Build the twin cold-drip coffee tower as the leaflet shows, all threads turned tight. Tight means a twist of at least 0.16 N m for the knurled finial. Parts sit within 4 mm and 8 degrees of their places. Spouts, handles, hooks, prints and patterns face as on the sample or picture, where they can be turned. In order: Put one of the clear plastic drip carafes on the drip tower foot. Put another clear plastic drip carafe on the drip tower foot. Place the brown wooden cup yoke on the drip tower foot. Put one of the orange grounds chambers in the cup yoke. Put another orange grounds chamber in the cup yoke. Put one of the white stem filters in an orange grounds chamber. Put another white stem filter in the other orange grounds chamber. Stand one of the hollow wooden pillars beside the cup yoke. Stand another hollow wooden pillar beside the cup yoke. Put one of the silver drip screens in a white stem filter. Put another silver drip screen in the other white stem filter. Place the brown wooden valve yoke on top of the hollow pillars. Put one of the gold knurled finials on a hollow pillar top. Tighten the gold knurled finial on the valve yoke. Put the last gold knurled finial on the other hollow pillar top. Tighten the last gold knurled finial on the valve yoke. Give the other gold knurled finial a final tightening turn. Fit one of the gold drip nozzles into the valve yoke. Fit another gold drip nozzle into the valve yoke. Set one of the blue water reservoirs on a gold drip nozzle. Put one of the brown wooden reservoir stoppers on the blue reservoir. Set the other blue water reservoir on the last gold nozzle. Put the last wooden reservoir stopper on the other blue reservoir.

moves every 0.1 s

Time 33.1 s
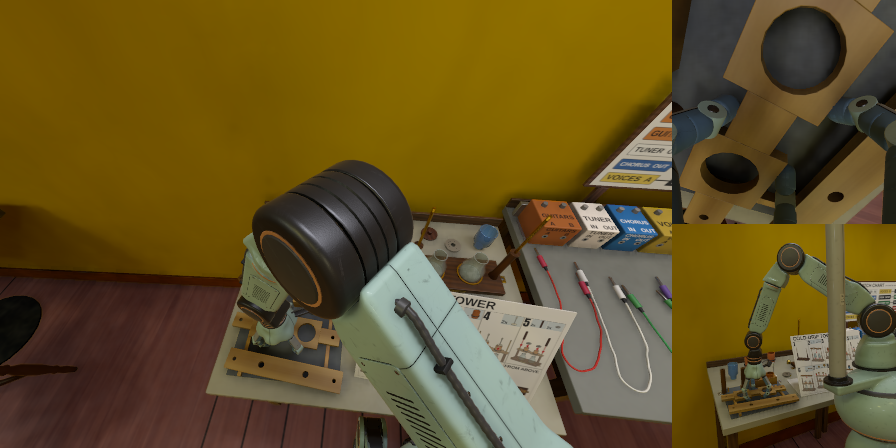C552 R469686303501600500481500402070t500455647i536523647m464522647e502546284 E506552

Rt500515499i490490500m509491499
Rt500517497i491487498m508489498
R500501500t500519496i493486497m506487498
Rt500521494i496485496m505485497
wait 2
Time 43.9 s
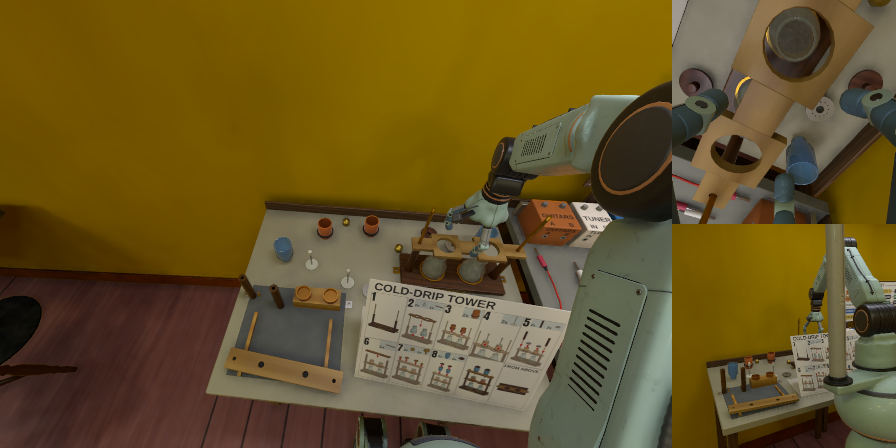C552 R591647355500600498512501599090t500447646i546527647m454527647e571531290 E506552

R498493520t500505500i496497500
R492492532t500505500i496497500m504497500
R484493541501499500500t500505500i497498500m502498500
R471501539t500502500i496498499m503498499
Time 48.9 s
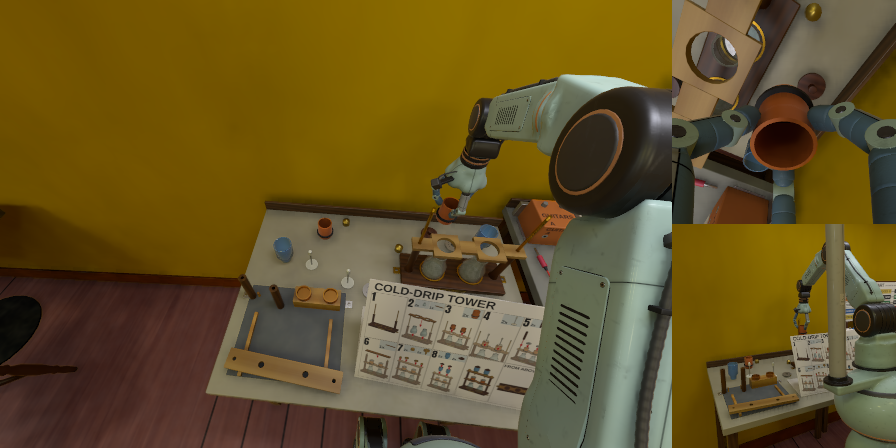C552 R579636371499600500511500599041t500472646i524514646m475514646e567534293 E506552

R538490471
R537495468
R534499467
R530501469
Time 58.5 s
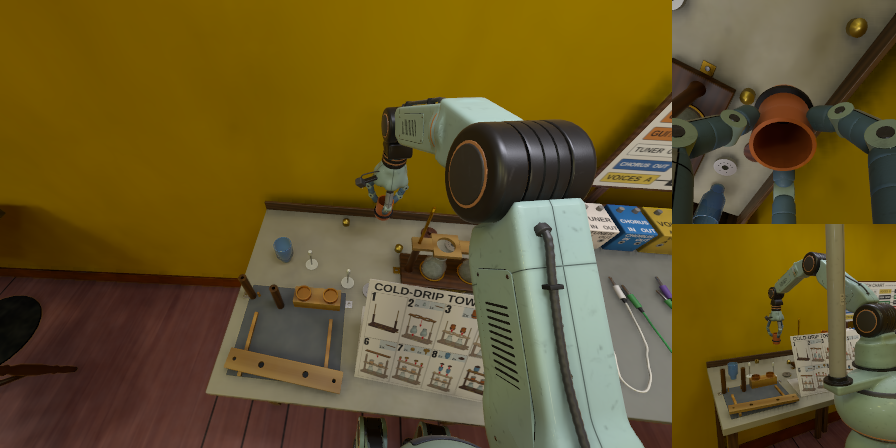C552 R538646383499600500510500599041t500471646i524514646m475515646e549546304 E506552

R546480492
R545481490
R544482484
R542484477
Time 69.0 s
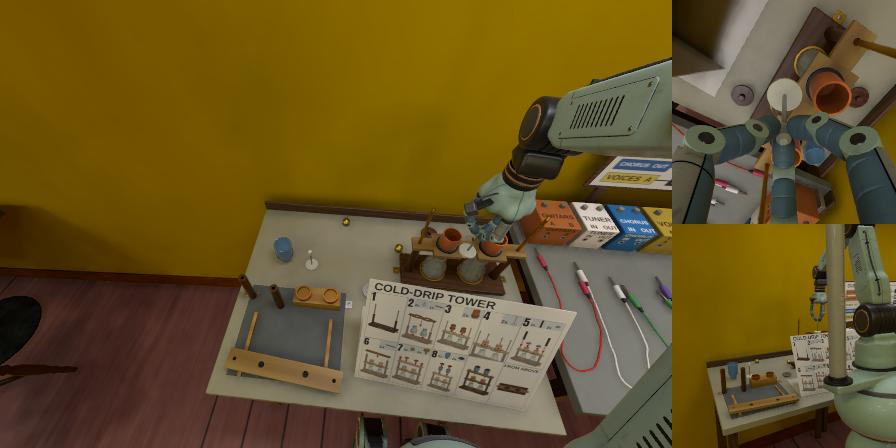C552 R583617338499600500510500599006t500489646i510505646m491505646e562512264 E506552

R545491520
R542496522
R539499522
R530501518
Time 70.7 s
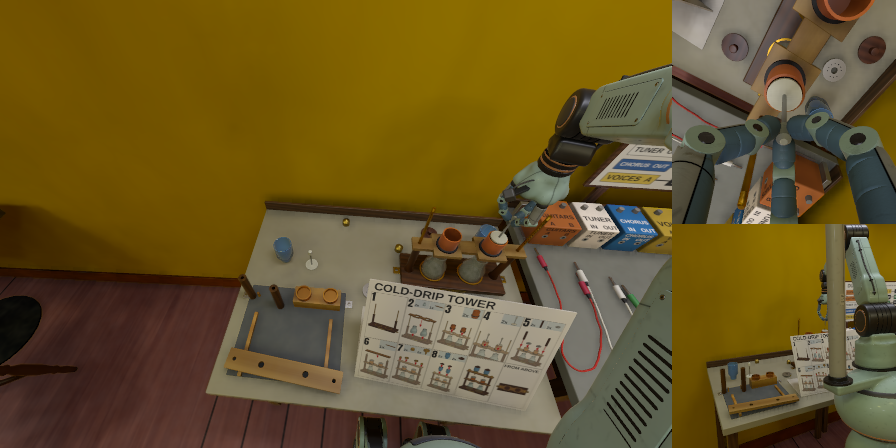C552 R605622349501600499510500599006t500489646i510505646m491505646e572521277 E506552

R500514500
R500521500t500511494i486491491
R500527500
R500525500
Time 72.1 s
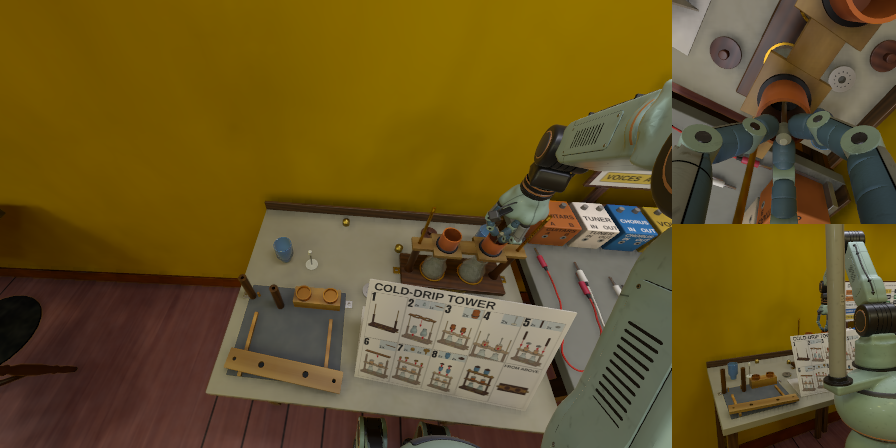C552 R605637349501600499510500599009t500487646i511506646m490506647e575526283 E506552

Rt500489500i509505500m489506500
Rt500487500i512507500m486508500
Rt500491500i509506500m490506500
hold
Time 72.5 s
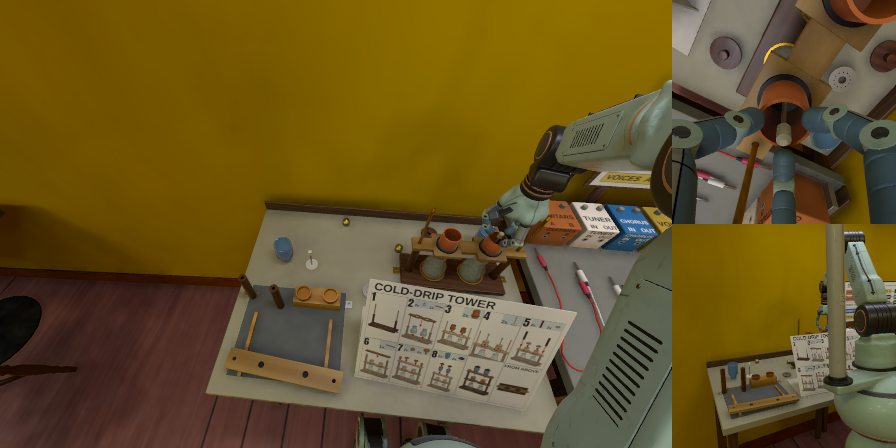C552 R605637349501600499510500599034t500475646i522512646m478513646e575526283 E506552

Rt500500501i501501501
Rt500500501
R500495500
R500485500
R492479496
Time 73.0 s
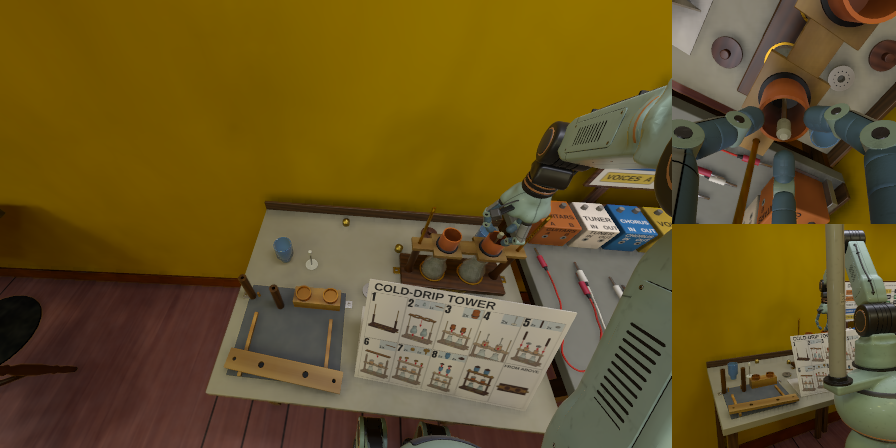C552 R605634349501600499510500599035t500475647i522513647m478513646e574525282 E506552

R480480490
R467487484
R456496480
R451504479500500501500
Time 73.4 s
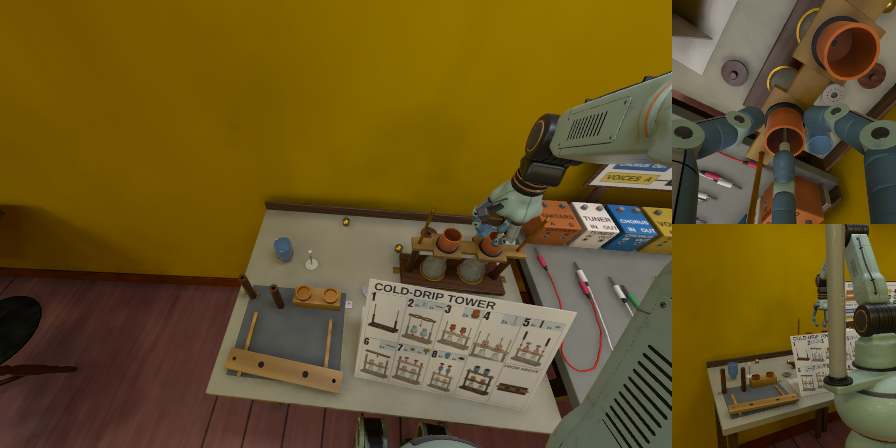C552 R591628342502600500510500599035t500475647i522513647m478513646e567518274 E506552

R450508482
R448510486
R448512491
R448514497
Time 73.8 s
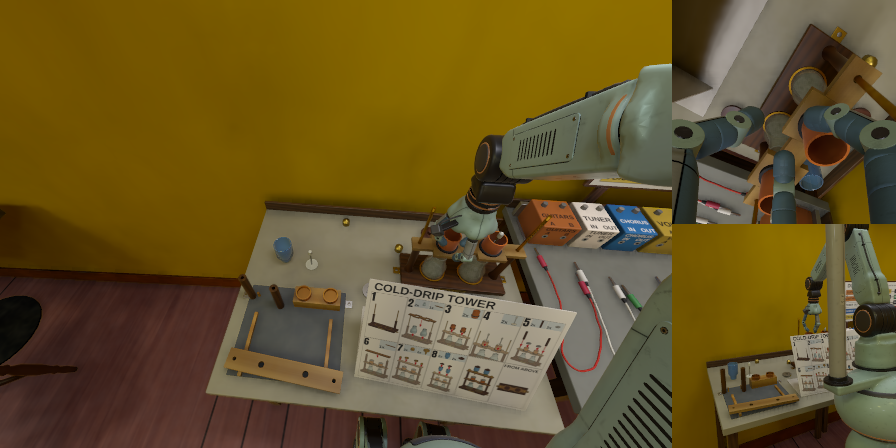C552 R568633336502600500510500599035t500475647i522513647m478513646e559515269 E506552

R448515503
R448516507
R448517509
R450517512500500502500
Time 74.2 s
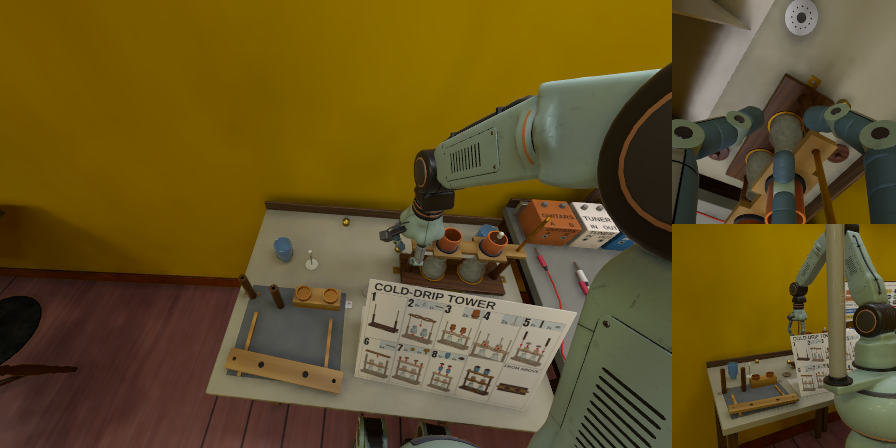C552 R548639338502600499510500599035t500475647i522513647m478513646e552518275 E506552

R450517514
R450517514
R450518515
R451519517
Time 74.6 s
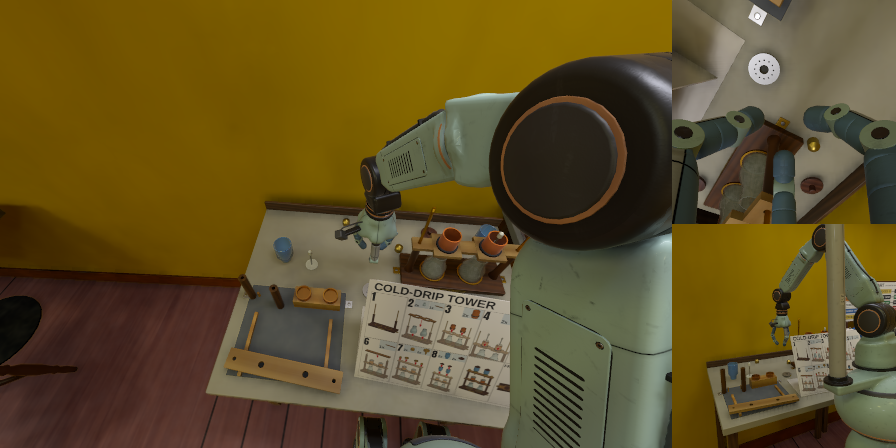C552 R523647345501600499510501599035t500475647i522513647m478513646e542525285 E506552

R451519517
R452519517
R452519518
R453519518
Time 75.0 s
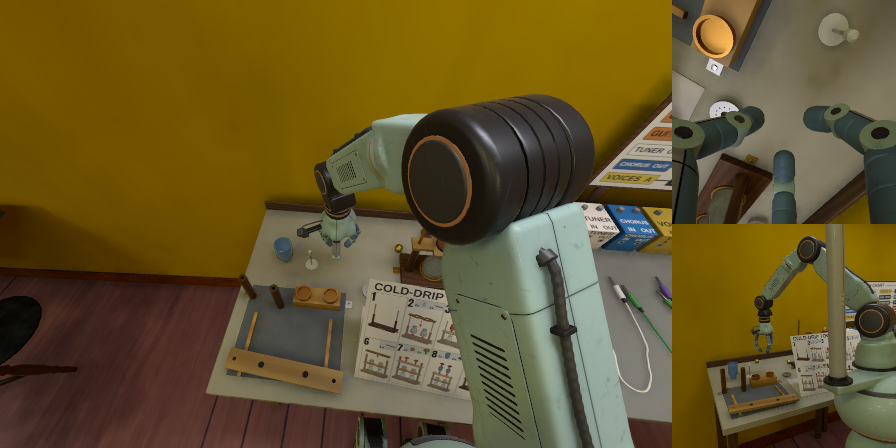C552 R502656352501600499510501599035t500475647i522513647m478513646e531537293 E506552

R455519517
R462516514
R473511510
R484506506
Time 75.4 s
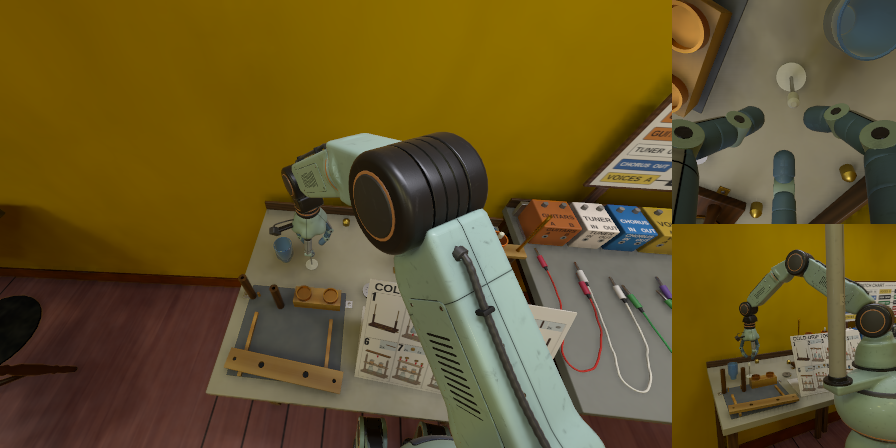C552 R486663359501600499510501599035t500475647i522513647m478513646e521549299 E506552

R494502502
hold
hold
R501506501t500506500i495497500m504498501
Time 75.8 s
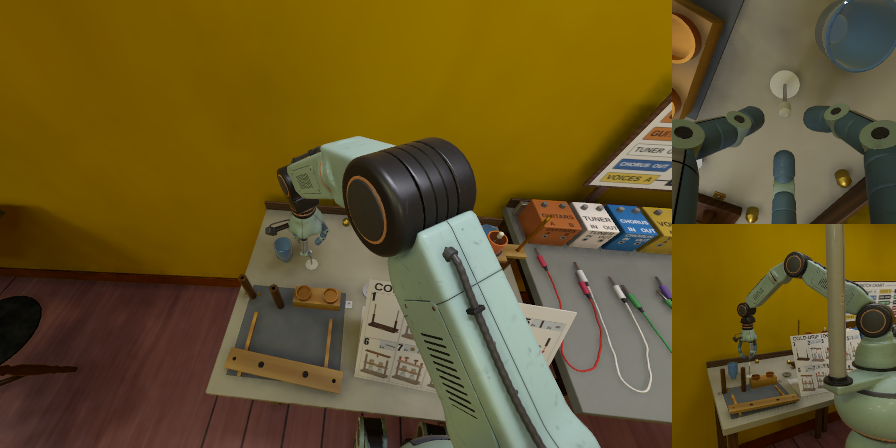C552 R484663359501600499510501599035t500475647i522513647m478513646e520550299 E506552

R500513501
R500518501t500506500i495497500m504498500
R500519501t500506500i495497500m505497500
R500515500t500506500i495497500m505497500
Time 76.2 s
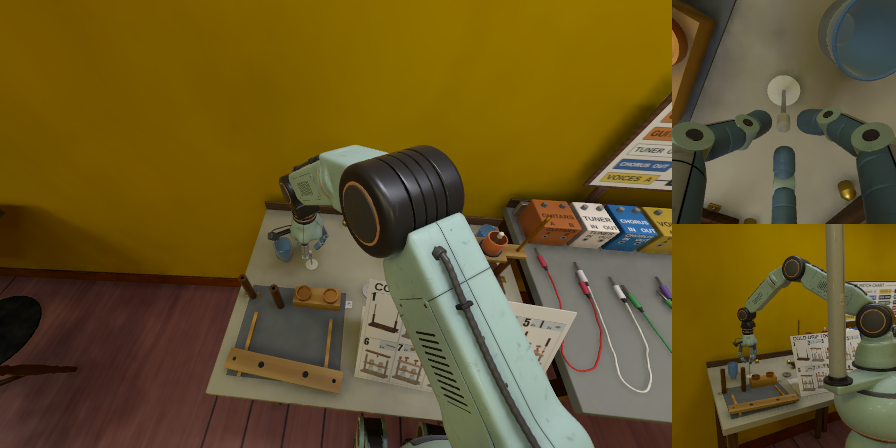C552 R484670360501600499510501599024t500481647i517510647m482511647e519554301 E506552

R500511499t500506500i495497500m505497500
R500506500t500506500i495497500m505497500
Rt500506500i495497500m505497500
R500500500t500506500i495497500m505497500
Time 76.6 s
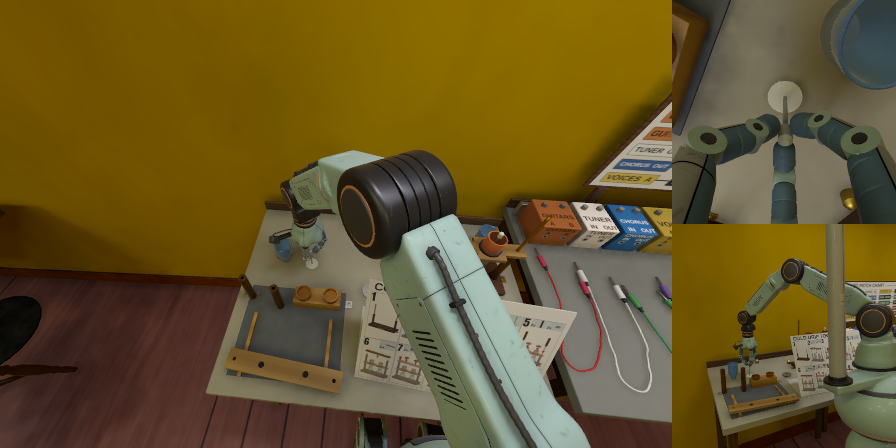C552 R484673360501600499510501599010t500489647i511506647m487508647e519556302 E506552

Ri494497499m505497499
Rt500504498i494497497m505497497
Rt500509494i488493492m511493492
Rt500513492i483490488m517490489
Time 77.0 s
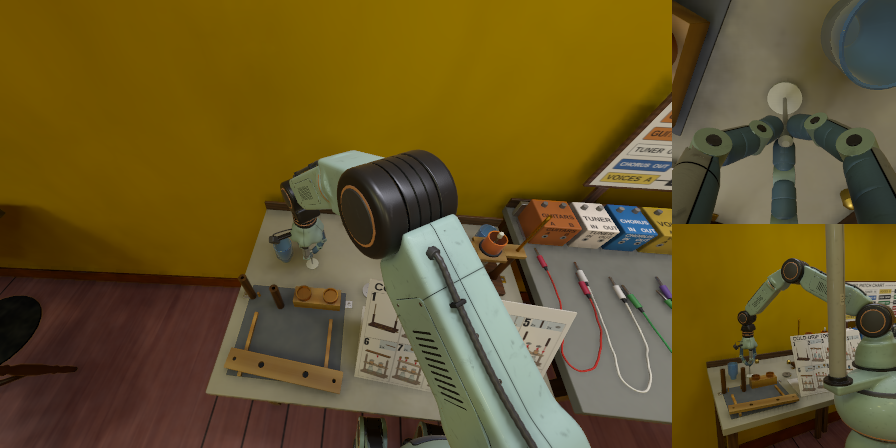C552 R484673359500600499510501599006t500491647i510505647m489506647e519556302 E506552

Rt500513492i483490488m517490489
R500498500
R501491500i484491489
R503483499
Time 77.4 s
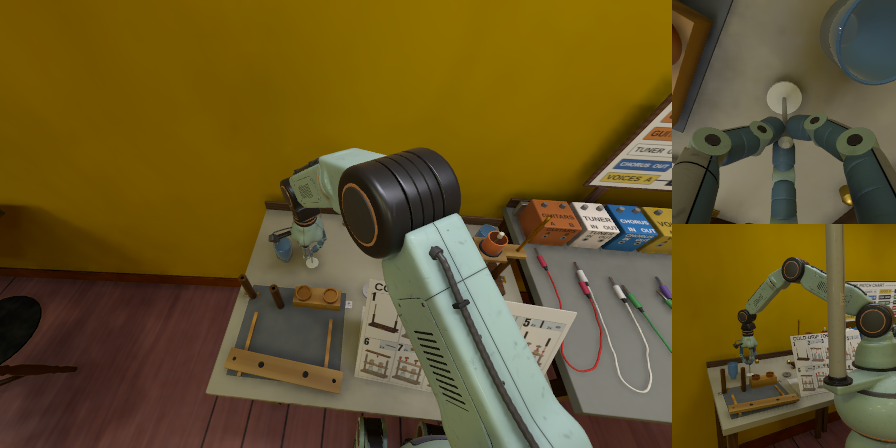C552 R484670359500600499510501599005t500491646i509505647m489506647e519555301 E506552

R511477497
R520473495
R530470492
R537469490
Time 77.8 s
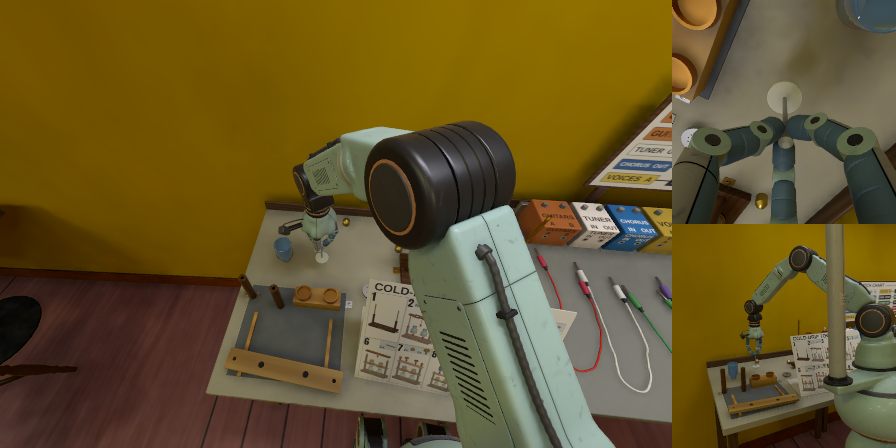C552 R492660357500600500510500599005t500491646i509505646m489506647e525544297 E506552

R540469489500500501500
R541469489
R540470488
R541470488
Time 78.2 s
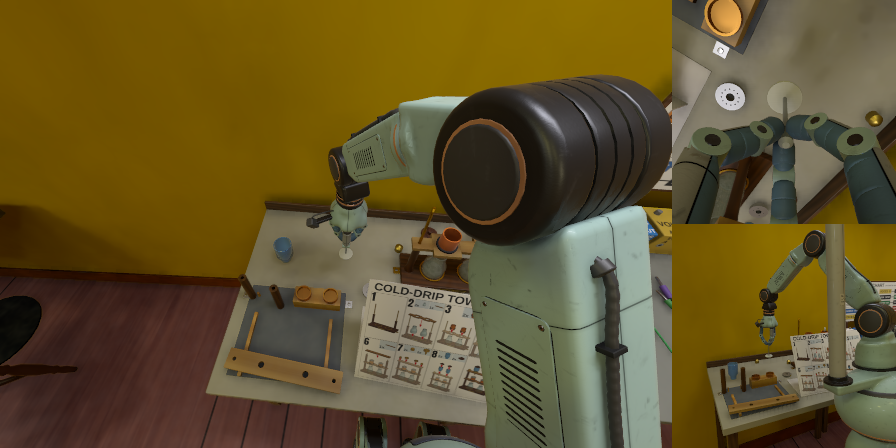C552 R512645351499600500510500599005t500491646i509505646m489506647e537530288 E506552

R541471489
R541471489
R541472488
R543472488
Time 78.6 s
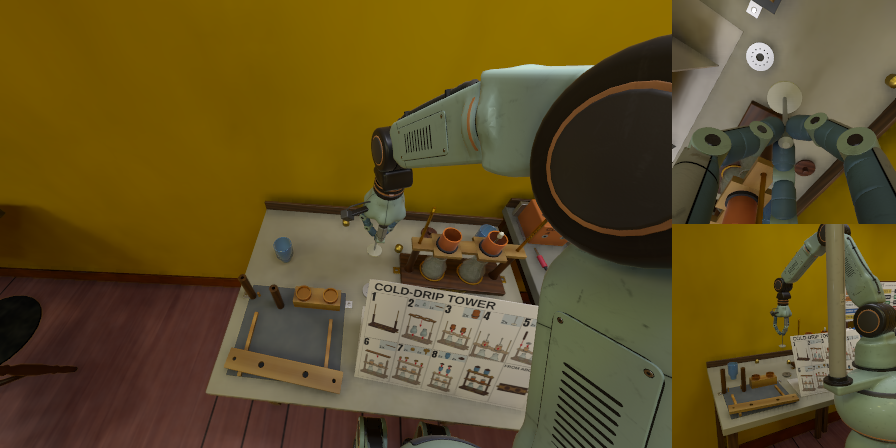C552 R530632346499600500510500599005t500491646i509505646m489506647e547520278 E506552

R543473489
R544473489
R545475491
R546477493
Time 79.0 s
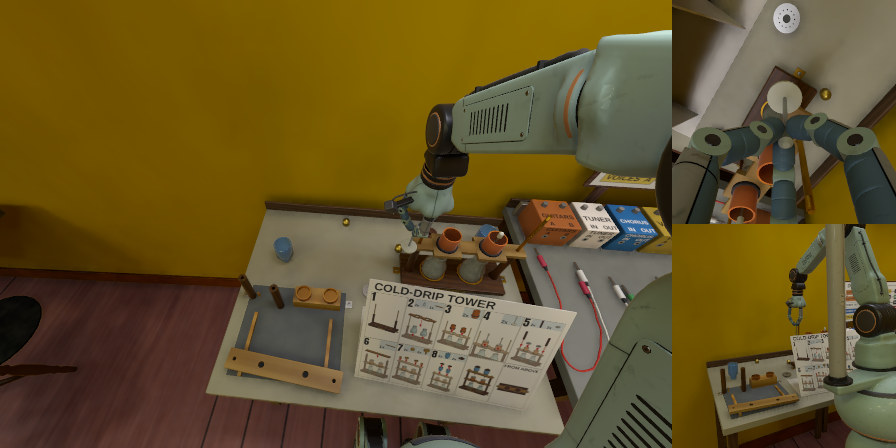C552 R550621342498600500510500599005t500491646i509505646m489506647e554514268 E506552

R547481499
R547485506m518491490
R544492516500500500500
R538499522
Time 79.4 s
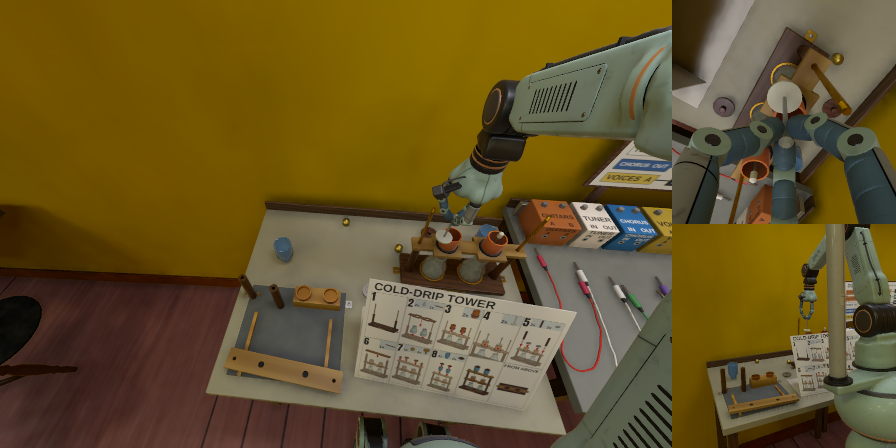C552 R570615346498600500510500600005t500491646i510505646m489507647e559514267 E506552

R528503520
R518503515
R508501508
hold
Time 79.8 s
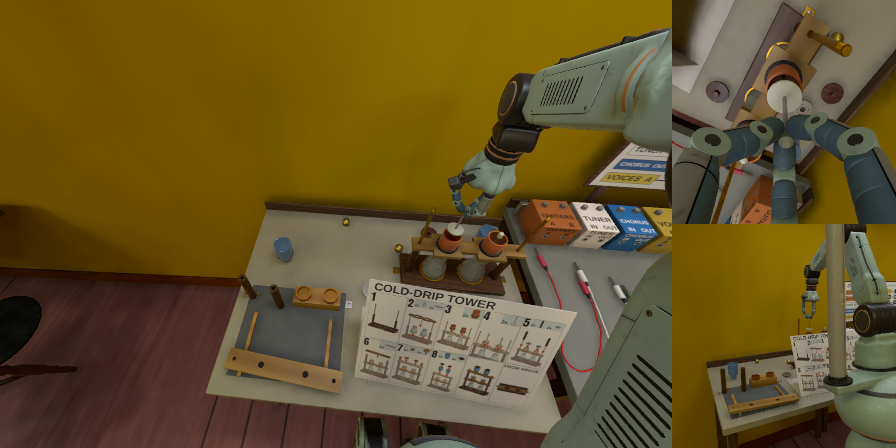C552 R577616351498600500510500600005t500491646i510505646m489507647e563517273 E506552

hold
hold
hold
R500505499501500498500
R499510498502500497500
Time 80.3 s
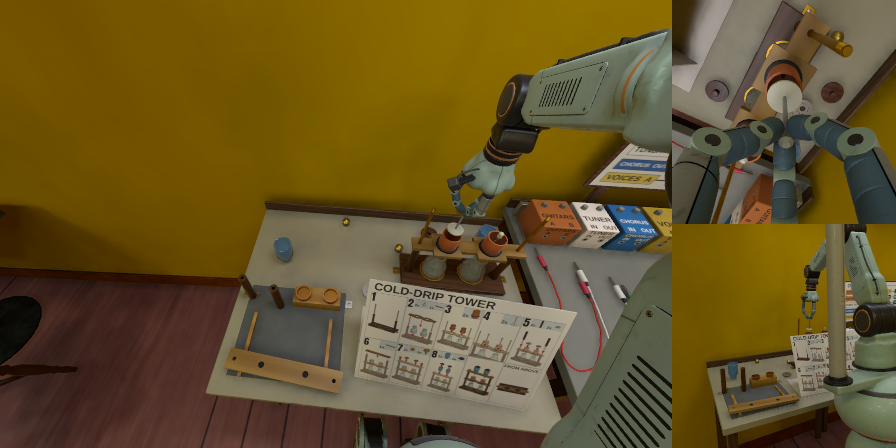C552 R577617351499600501510499599005t500491646i510505646m489507647e562517273 E506552

R499510499
R499508500
R500508500
R500508500
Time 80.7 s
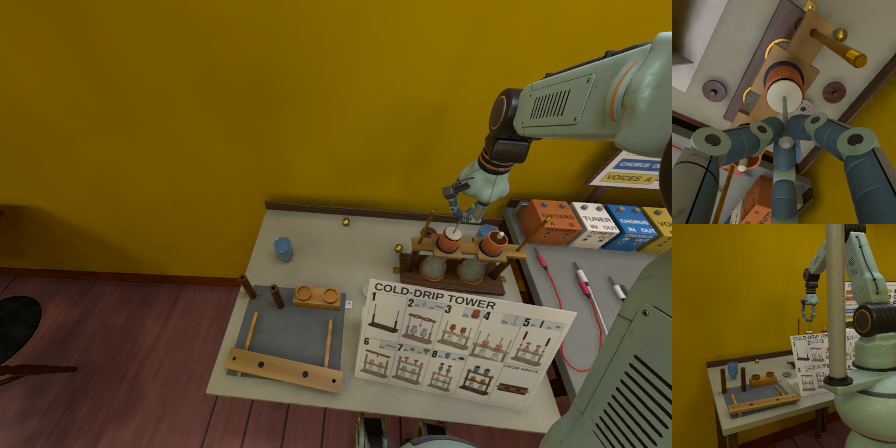C552 R576621351501600502510498599005t500491646i510505647m489507647e562517274 E506552

R500509500
R500513500
R500521500t500511494i483492490m517491489
R500527500
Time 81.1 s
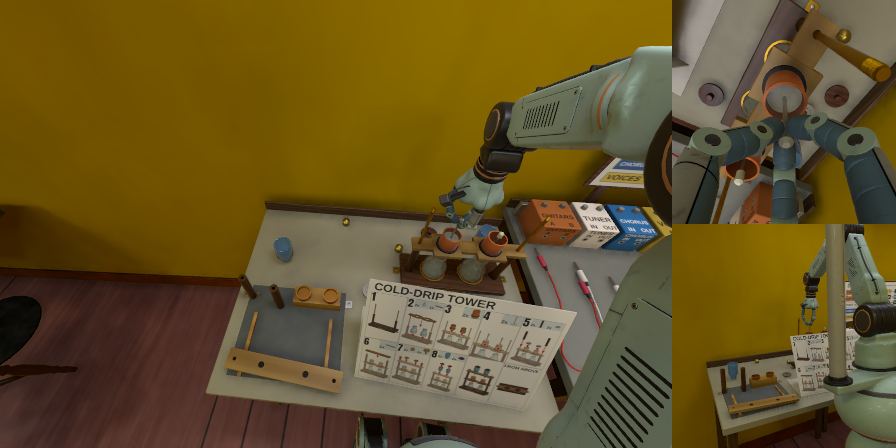C552 R576627351501600502510498599005t500491646i510505647m489507647e563519277 E506552

R500524500
R500518500
R500512500
R500508500
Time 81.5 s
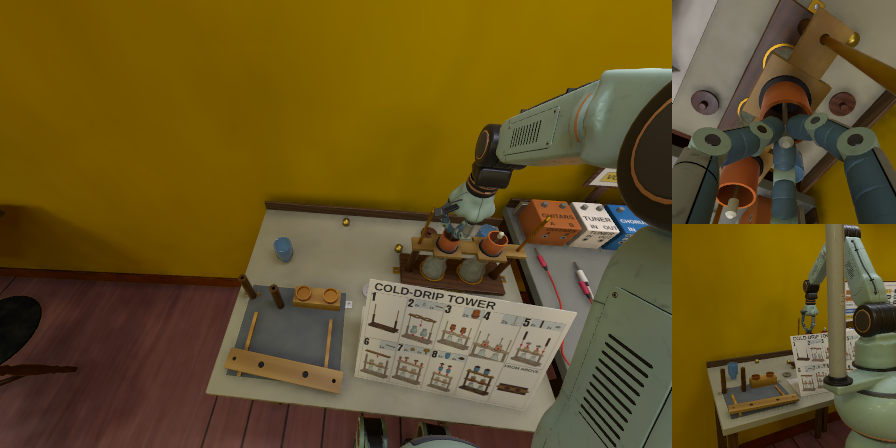C552 R576636351501600502510498599005t500491646i510505647m489507647e563522280 E506552

R499504500
hold
R500501500
hold
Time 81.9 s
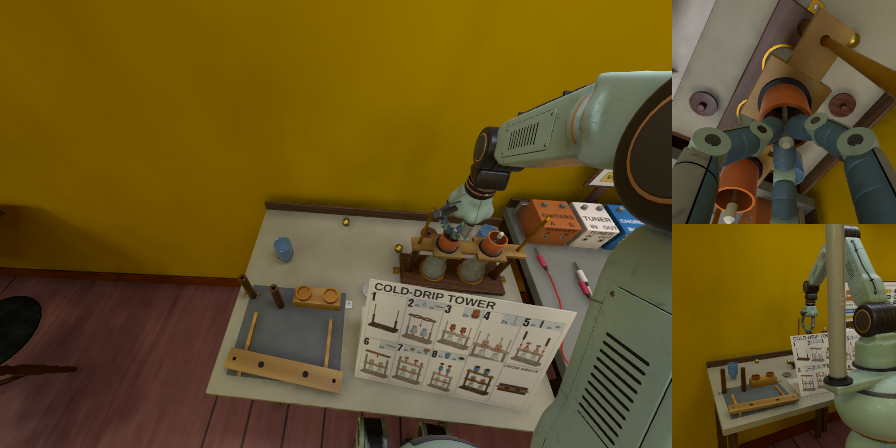C552 R576637351501600502510498599005t500491646i510505647m489507646e563522281 E506552

Rt500509495i487494492m513493492
Rt500503499i495498498m505497498
Rt500499500i501500500m499500500
Rt500497500i503501500m497502500
Rt500495500i504502500m496502500
Rt500481499i514509499m485508499
Rt500480500i515509500m485508500
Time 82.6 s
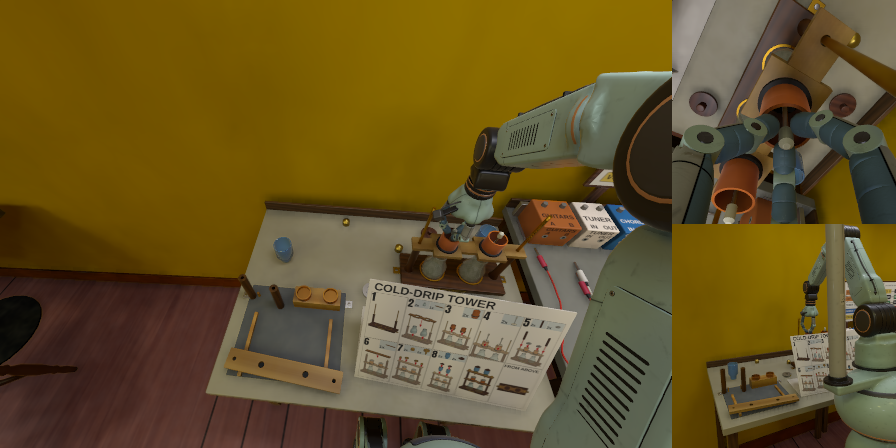C552 R576637351501600502510498599018t500484646i514508647m484509647e563522281 E506552

Rt500485500i512507500m489506500
hold
hold
R500498500
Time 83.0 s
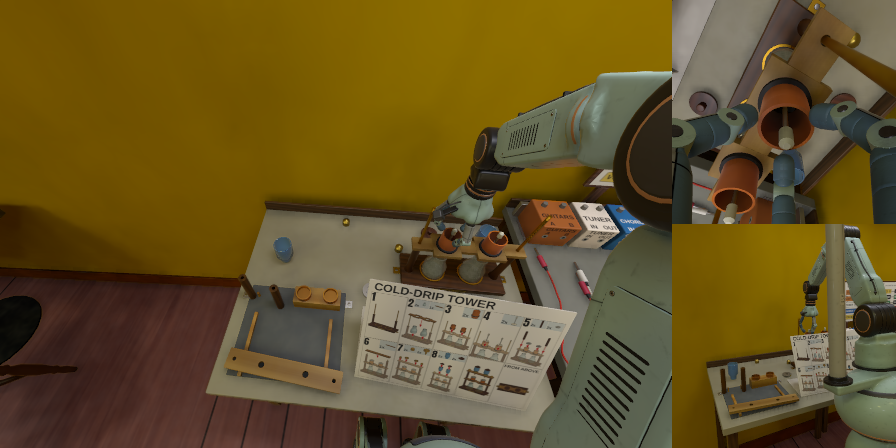C552 R576637351501600502510498599045t500470646i526515647m473515647e563522281 E506552

R500490500
R500481501
R498471503
R494465507
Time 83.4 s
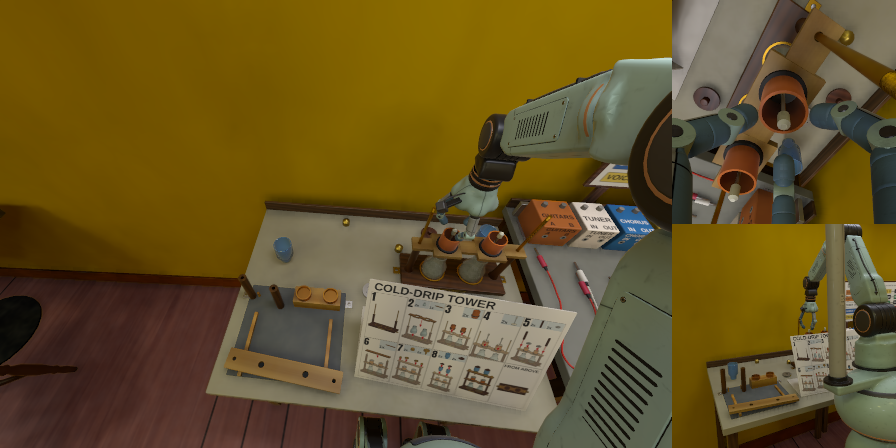C552 R576629351501600502510498599045t500469646i526515647m473515647e563520278 E506552

R487461511
R480461513
R469466508499500500500
R458475500
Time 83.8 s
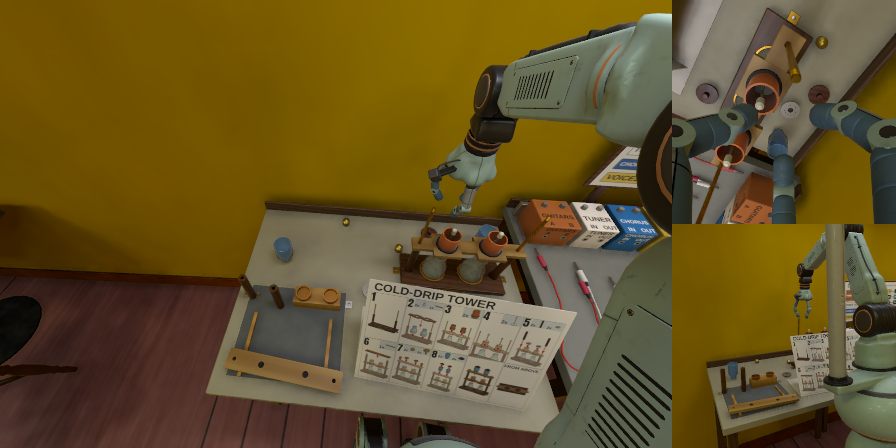C552 R569614356501600502510498599045t500469646i526515647m473515647e559518274 E506552

R452487493
R449496490
R450503489
R452509489
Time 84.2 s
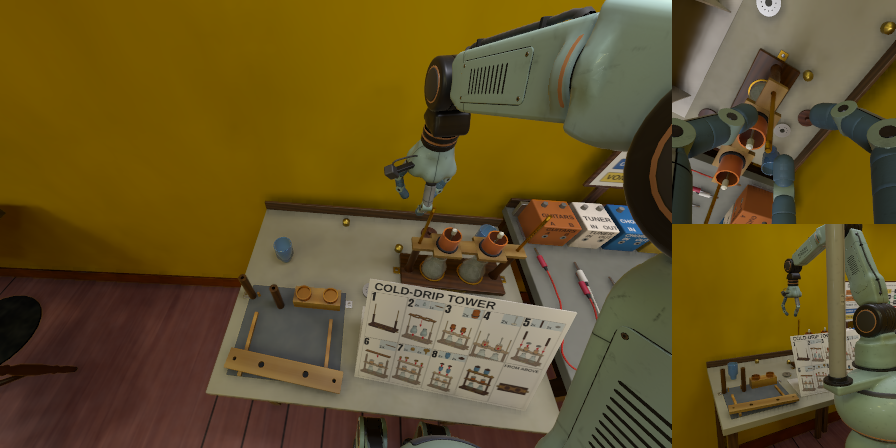C552 R545610352502600501510499599045t500469646i526515647m473515647e553515271 E506552

R451513490
R451516489499500501500
R452517490
R452519490
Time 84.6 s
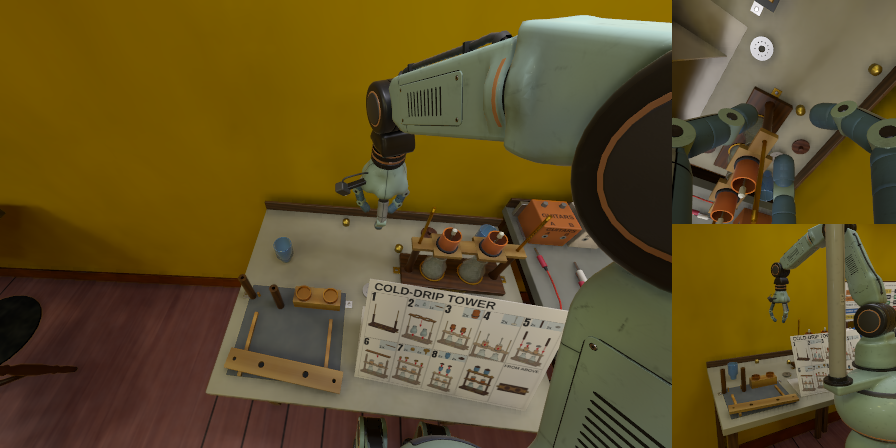C552 R524616347502600500510499599045t500469646i526515647m473515647e546516272 E506552

R453520490
R453521490
R454520491500500502500
R453521491
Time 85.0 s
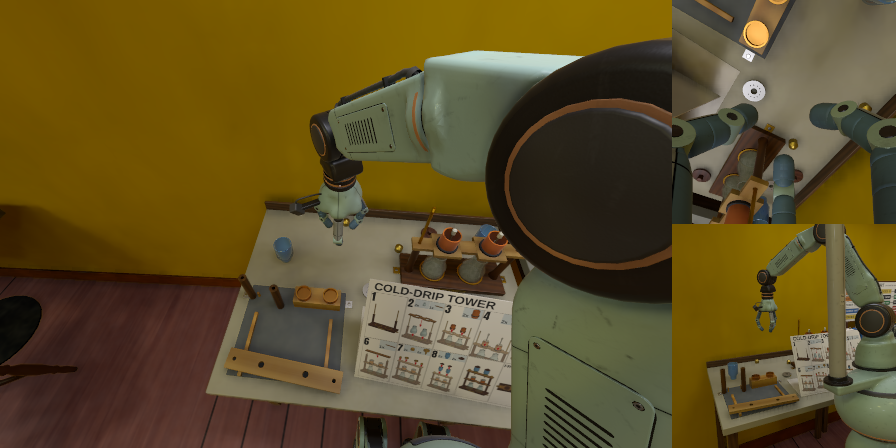C552 R503625343501600500510500599045t500469646i526515647m473515647e537520276 E506552

R454521491
R453522491
R454521492
R453522492
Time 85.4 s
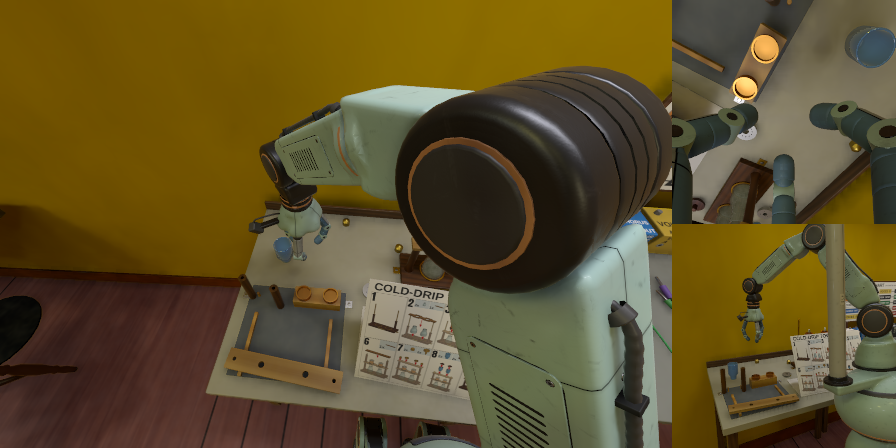C552 R482635339501600500510500599045t500469646i526515647m473515647e526526280 E506552

R454522493
R454522493
R453522492499500501500
R454522493
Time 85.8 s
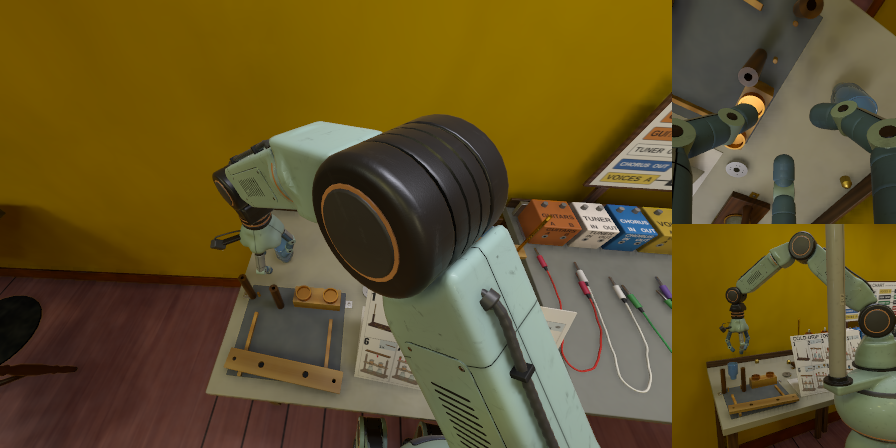C552 R461645336501600499510501599045t500469646i526515647m473515647e513536284 E506552

R456521494
R460519494
R469515495
R480509497
